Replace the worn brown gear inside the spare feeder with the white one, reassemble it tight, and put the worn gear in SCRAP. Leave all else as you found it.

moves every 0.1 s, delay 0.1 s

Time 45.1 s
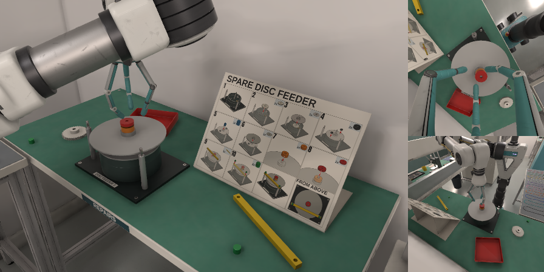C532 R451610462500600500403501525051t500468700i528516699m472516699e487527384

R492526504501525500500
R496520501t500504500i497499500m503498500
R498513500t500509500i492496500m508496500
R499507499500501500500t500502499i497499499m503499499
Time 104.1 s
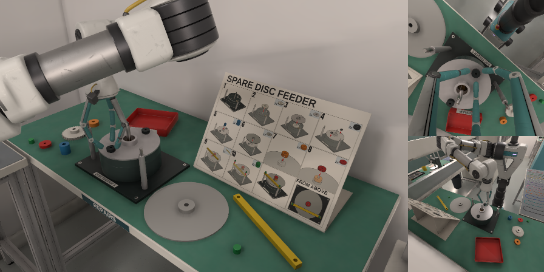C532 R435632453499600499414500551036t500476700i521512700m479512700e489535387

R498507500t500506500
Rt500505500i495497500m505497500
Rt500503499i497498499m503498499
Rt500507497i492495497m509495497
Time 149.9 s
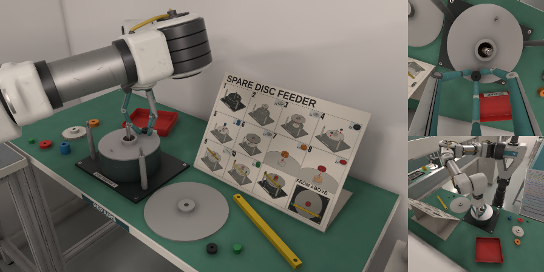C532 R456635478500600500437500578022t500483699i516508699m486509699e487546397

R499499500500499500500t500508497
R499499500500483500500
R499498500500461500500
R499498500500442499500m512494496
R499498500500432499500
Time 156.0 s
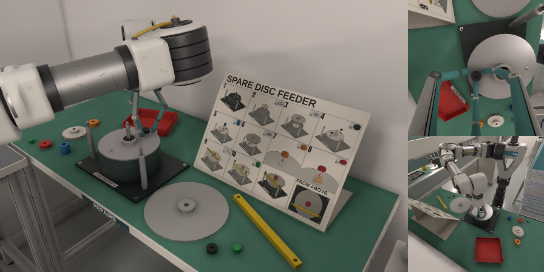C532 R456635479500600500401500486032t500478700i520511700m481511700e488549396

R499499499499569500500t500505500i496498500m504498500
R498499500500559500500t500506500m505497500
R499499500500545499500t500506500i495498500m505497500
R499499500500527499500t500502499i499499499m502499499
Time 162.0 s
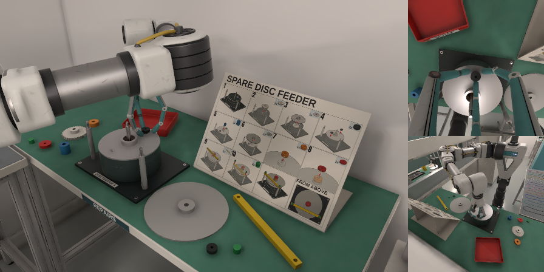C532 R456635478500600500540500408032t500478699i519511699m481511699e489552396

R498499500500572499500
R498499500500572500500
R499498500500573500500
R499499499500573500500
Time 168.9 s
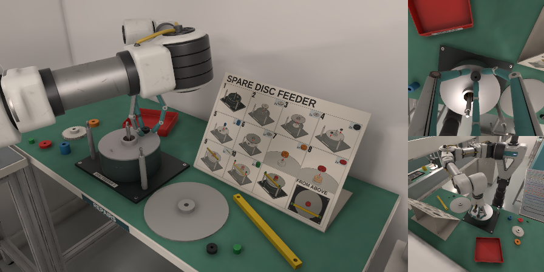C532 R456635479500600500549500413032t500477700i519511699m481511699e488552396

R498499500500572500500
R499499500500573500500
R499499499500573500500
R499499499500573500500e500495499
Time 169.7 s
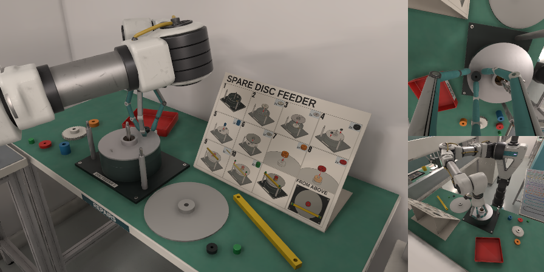C532 R456634478500600500413500451032t500477700i519511699m481511699e488549396

R499499500499572500500e499494500
R499499500499572500500t500503500i499499501m501499501
R498499500500563500500t500506500i497498501m503498501
R499498500500550500500
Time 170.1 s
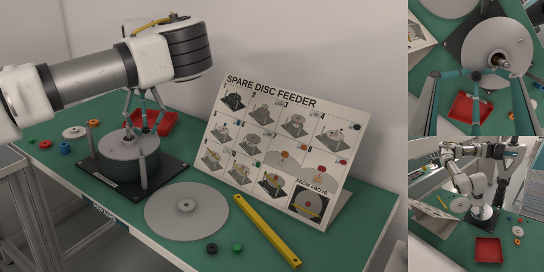C532 R456635478500600500405500532032t500477700i519511699m481511699e487547397

R499499499500531500500t500505500i495497500m505497500
R499498500500516500500t500504498i496497498m504498498
R498499500t500508497i490494496m509495496
Rt500510496i486493494m512493495
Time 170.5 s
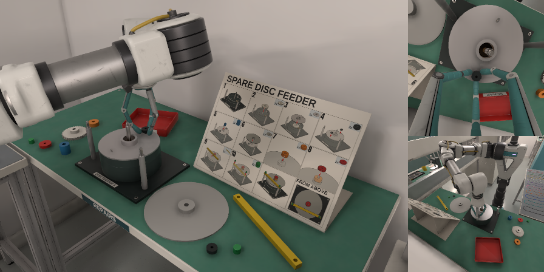C532 R456634478500600500436500577022t500483700i516509700m485509700e487546397

hold
R498498500m510494496
hold
Ri487495496
R498497501
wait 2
R498497501500477500500t500511497i485494495m512492496
R498497500500453500500t500512496i483493494m514491495
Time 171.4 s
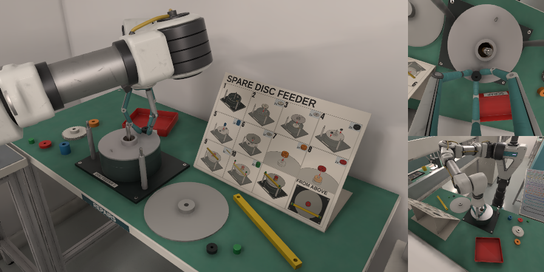C532 R456635478500600500437500578020t500484699i515508699m486508699e487546397

R498497500500436500500t500514495i482491493m516491494
R498497500500430500500i484488493m518494493e501504499
R498497500500428500500
R498497500500427500500i485487493m519495493
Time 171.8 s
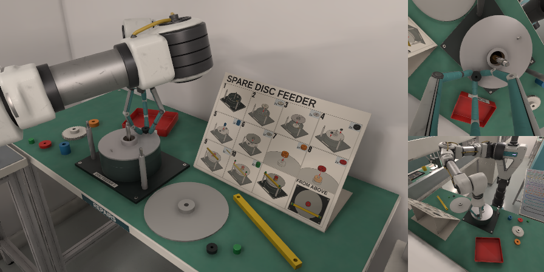C532 R456635478500600500404500528019t500485698i513510699m485505699e488548397

R498497500501427500500t500511496i487488494m517496494
R498497500501427500500t500513496i485487493m519495494
R498497500500427500500
R498497499500427499500i484487493e501504499
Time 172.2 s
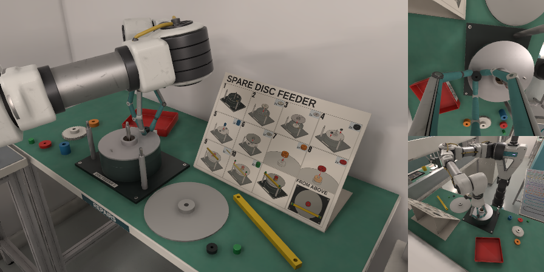C532 R456634479500600500410500456019t500485698i514509699m486506699e488550397

R498497499500428499500m519495493
R498497499500428500500
R499498499500428500500t500511497i486487494m517496494
R499498499500427500500t500513496i484486493m519495493e501504499
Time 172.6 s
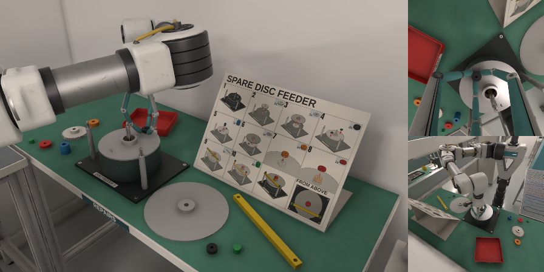C532 R456634479500600500482500402019t500485699i514509699m486507699e488551397

R499498499500427500500
R499497500500427500500m519496493
R500498500500427500500
R500497500501427500500
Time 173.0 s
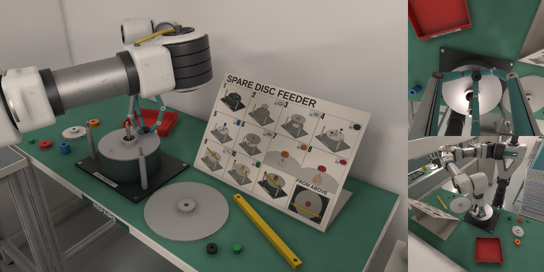C532 R455634479500600500561500421019t500484699i515508699m486507699e488552397

R500498500501427500500e501501498
R499498500500428500500i482490493m517492494
R499499501500428500500i480493493m515490494
R499499501500428500500
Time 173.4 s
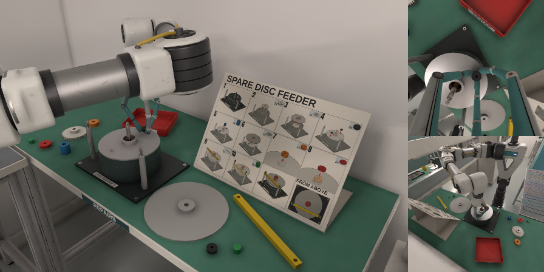C532 R456634478500600500598500483019t500485699i517505699m489510698e489553396

R499500501500427500500
R499500500500427500500
R499500500500427500500i480493493m515490494
R499499501500429500500
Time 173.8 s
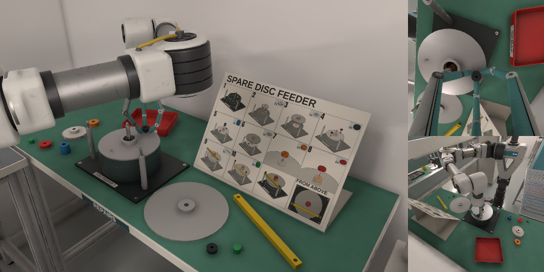C532 R456634478500600500572500569019t500484699i516506699m487509699e489555396

R499499501500439500500e500500500
R498499500500452500500
R498499500500470500500
Ri480493493m516490494
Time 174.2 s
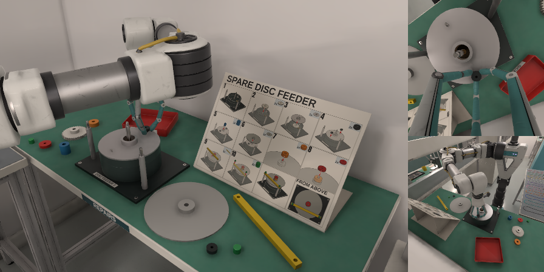C532 R456634478499600500514500599019t500484699i515507699m487508699e489555396

Rt500510497i483495494m513491495
Rt500508497i486497495m510493496
hold
Ri488495496m512494496
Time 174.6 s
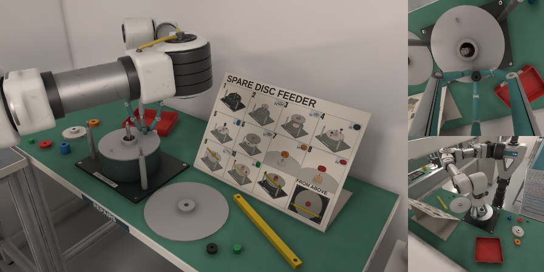C532 R456634478499600500495500600020t500484699i514509699m485507699e489555396

R499497501t500507498i491494496m511497496
R499493500t500506499i493494497m510498497
R499485499500502499500t500505499
R501476497500507499500t500506498
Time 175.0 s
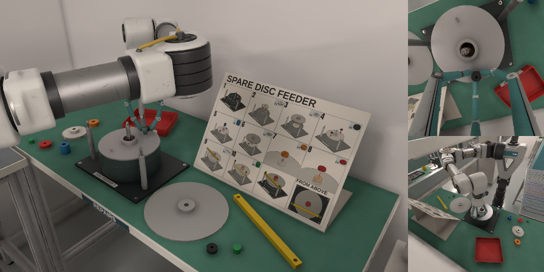C532 R456634478499600500495500600020t500484698i514509699m485507699e489555396

R507473488500513500500t500504499i493497498m507497498
R518475476500519500500
R528486463500522500500
R536498454500524500500
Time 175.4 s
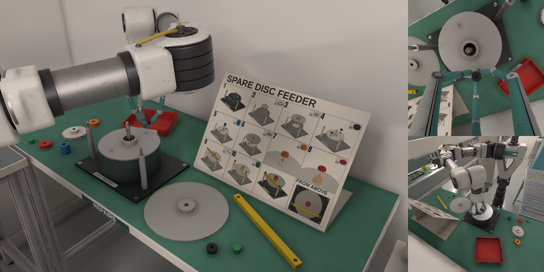C532 R457627477500600500504500600021t500484699i515509699m485508699e490551392

R539510449500525500500
R540516448499525500500m506497498
R540517448499525500500i494497498e511507441
R540517448499525500500
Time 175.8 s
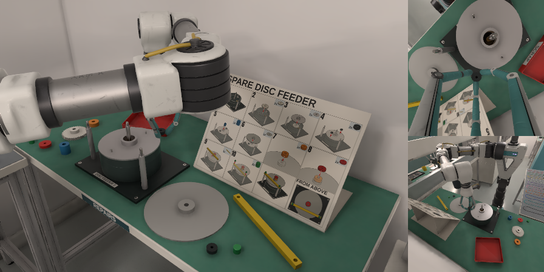C532 R471628459500600500535500594021t500484699i515509699m485508699e496553374

R540517447500525500500
R540518447500525500500
R541518448499525500500
R541518448499525500500
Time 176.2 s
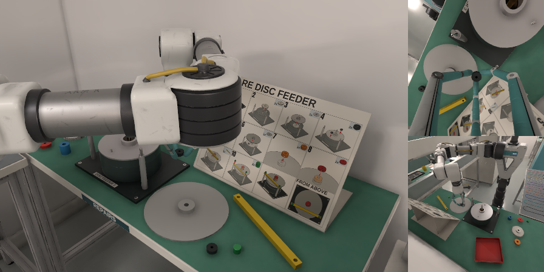C532 R485634442499600500560500580021t500484699i515509699m485508699e498555354

R540517448499525499500
R540517447500525499500
R540517447500525499500
R541517448500525499500
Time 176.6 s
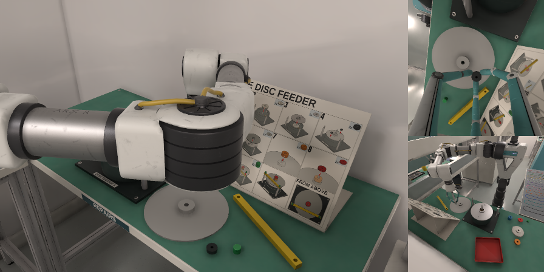C532 R499640424499600500581501559021t500484699i515509699m485508699e496559336

R540518449499525500500
R538519451499525500500t500503499i494496498m507498497
R533520457500525499500
R526523466500525499500
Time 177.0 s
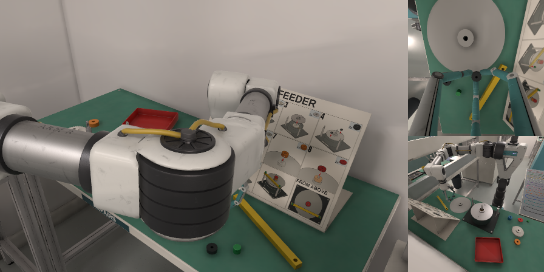C532 R511646409499600500593501537021t500484699i515509699m485508699e491561321

R517523477500525499500
R509521487500525499500
R503515495500521500500t500502499i497499499m503499499
R499509498500513500500t500501500i499500500m500500501
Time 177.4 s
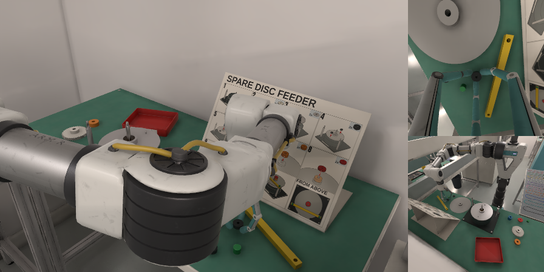C532 R520655397500600500600500505021t500484699i515508699m486509698e489563316

Rt500499500i501500500m499500500
Rt500498500i501501500m499501500
Rt500497500i502501500m498501499
Rt500497500i503501500m498502500
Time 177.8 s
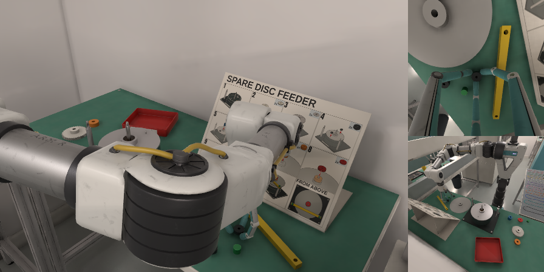C532 R520657397499600500600501493024t500482699i516509699m484509699e489563316

Rt500497500i503502500m497502500
Rm499501500
R499497500
R499489500t500499500
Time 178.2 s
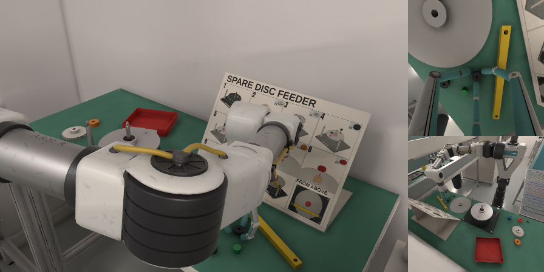C532 R520657397500600500600500493031t500479699i519511699m481511699e489563316

R498478501500501500500t500497500i502501500m498501500
R493468505500505500500t500491500i508504500m492504500
R486463511500511500500t500486501i512507501m487507501
R474464522500515500500
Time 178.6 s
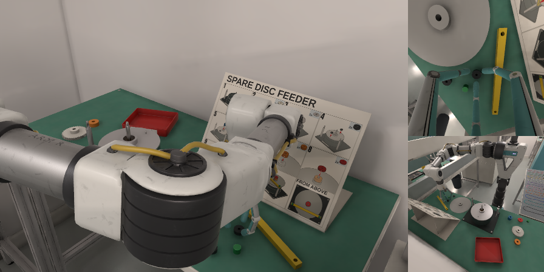C532 R520652397499600500600501492038t500474699i522513699m479513699e489563315

R464467532500517500500i505503500e508491516
R456469538500517500500
R452470541499518500500
R451470541499518500500
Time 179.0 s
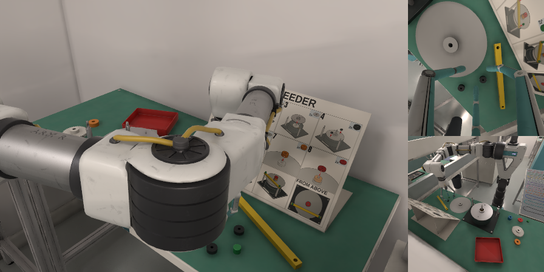C532 R510641407500600501596500474060t500464700i532518699m469518699e491560320

R451471542500518500500
R452471542500518500500
R451471542500519500500e509487541
R451471542500519500500e507486543
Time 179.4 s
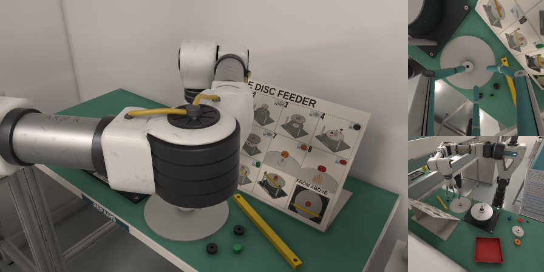C532 R497633419500600500590500457060t500463700i532518699m469518699e495557332

R451471542500518500500e505483546
R451471542500518500500
R451472542500518500500
R450473542500518500500
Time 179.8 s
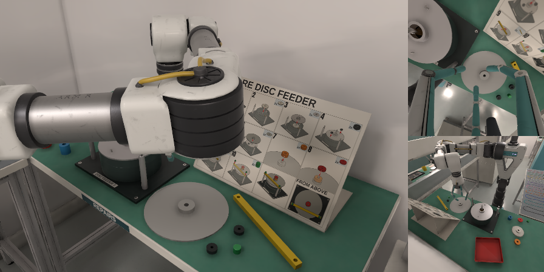C532 R479622435500600500577500436060t500463700i532518699m469518699e497551349

R450475543500518500500
R449476543501518501500e491482554
R450478543501519500500e488482554
R452485541501519500500
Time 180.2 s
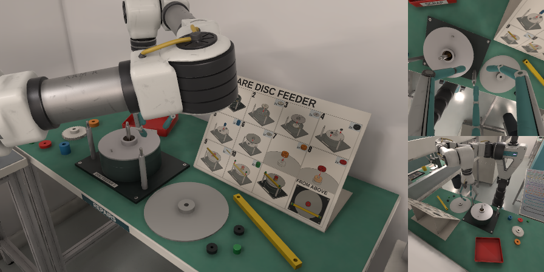C532 R463614450500600500562500422060t500463700i532518699m469518699e496546368

R456495537500518500500
R465511529500517500500
R475526520500515500500
R486538511501510500500
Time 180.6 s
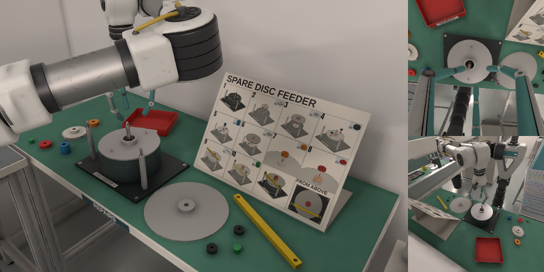C532 R448612463500600499544499410060t500463700i532518699m469518699e491542386

R493544504
R497544501501502500500
R498539500e503518499
R498530500e502512499
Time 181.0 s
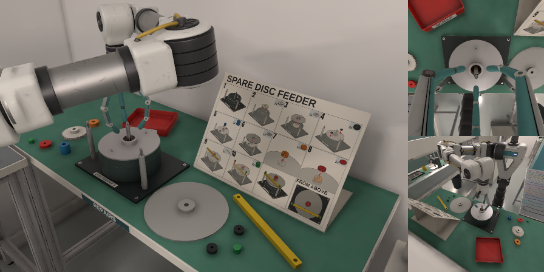C532 R445625466500600500536500407060t500463700i532518699m469518699e491548390

R499522499t500503500i498499500m502498500
R498513499t500506500i496498500m504497500
R499508499
Rt500506500i496498500m504498500
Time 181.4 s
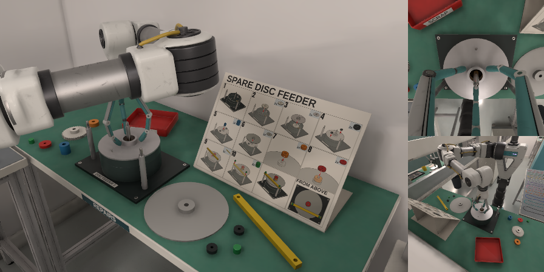C532 R445634466500600500536500407058t500465700i531518699m469517699e491552390

Rt500504500i496498500m504498500
Ri496497500m504498500
Rt500504499i497498499m504498499
Rt500509497i491495497m510494497
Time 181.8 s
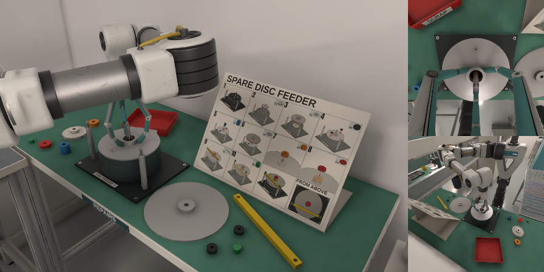C532 R445635466500600500536500407044t500472700i525514699m475514699e491552390

Rt500515496i485491495m516491495
Rt500515496i484491495m517490495
hold
hold
Rt500513497
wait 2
R499495499
R499491499
R499488499
R498485500500500500500
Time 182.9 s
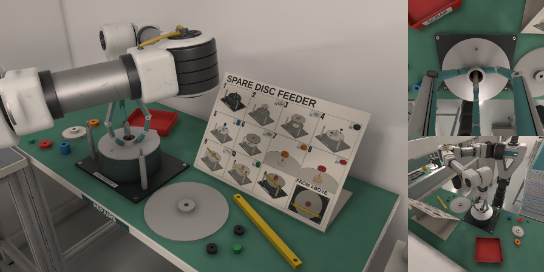C532 R445635466500600500536500407043t500473699i524514699m475514699e491552390

R498478500
R499468500
R498458500
R499451499
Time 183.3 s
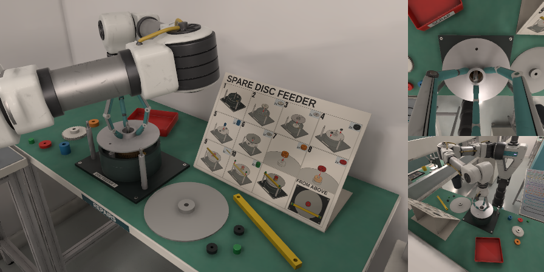C532 R445627466500600500536500407043t500473699i524514699m475514699e491549390

R503451494
R510455488
R521468475
R532482463e513497452
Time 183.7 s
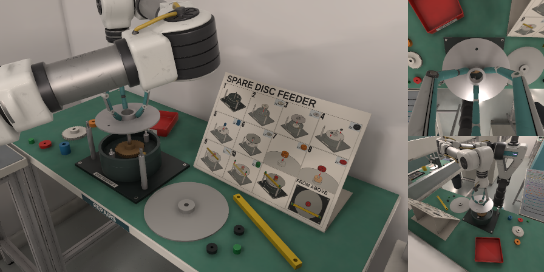C532 R448612463500600500536500407043t500473699i524514699m475514699e491543387

R541496454e515505441
R545505450e514510434
R546510448e511516433
R546512448e507516432
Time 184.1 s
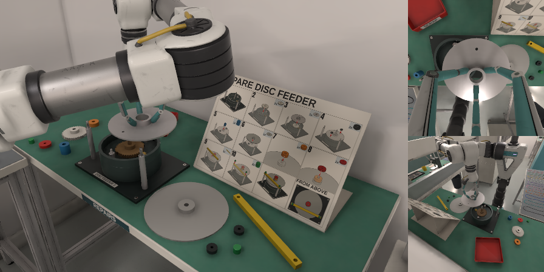C532 R461611448500600501536501407043t500473699i524514699m475514699e495543369

R545512449e503517434
R543513451e499515438
R536518457499499500500
R530526465
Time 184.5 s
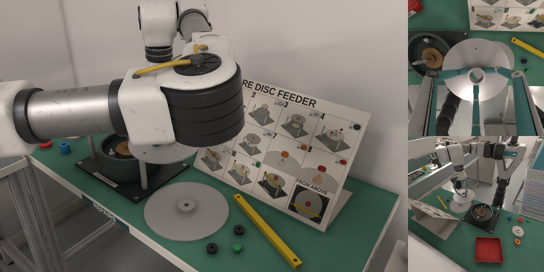C532 R475615433500600501536501407043t500473699i524514699m475514699e497548347

R523540473i484492496m516489495
R518552479
R515558482
R513558484
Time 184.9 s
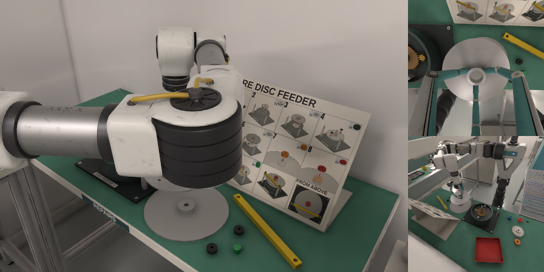C532 R485630422499600500537500407043t500473699i523515699m475514699e495554335

R509551488
R506543491m518490495e498511491
R502531495e499507495
R500522498t500509498i489493497m514493496e500503499
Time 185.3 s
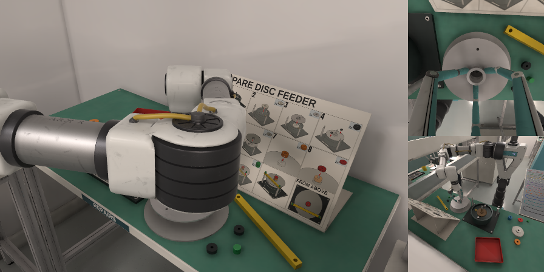C532 R489647418499600500537500407043t500473699i523515699m475514699e494560331

R499513499t500503499i496497499m504497499e500502498
R499506500t500499500i501500500m499500500e500501499
R498501500t500499500i501501500m499500500e499503496
Rt500498500i502501500m499501500e499503497
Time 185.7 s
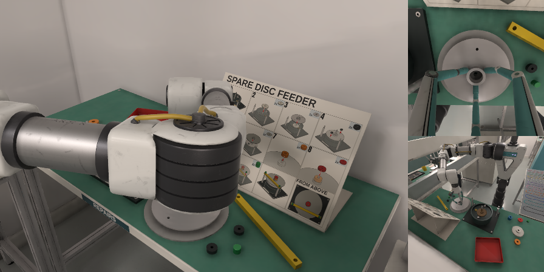C532 R489652418500600500537500407046t500472699i525515699m474515699e495561331

Rt500498500i502501500m498501500
Rt500494500i504503500m495503500
Rt500493500i507503500m493504500
Ri507503500m493504500
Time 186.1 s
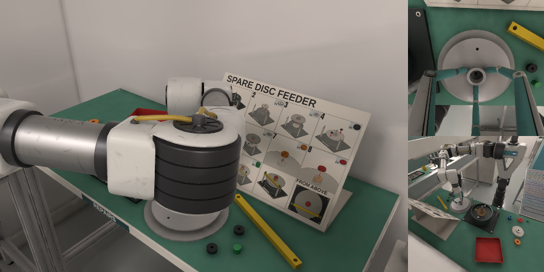C532 R489652418500600500537500407053t500467699i527517699m471516699e495561331

Ri506502500m495503500
R499493500i505501501m497502501
R499482500m498502501
R495468505t500504500i495497500m505497500
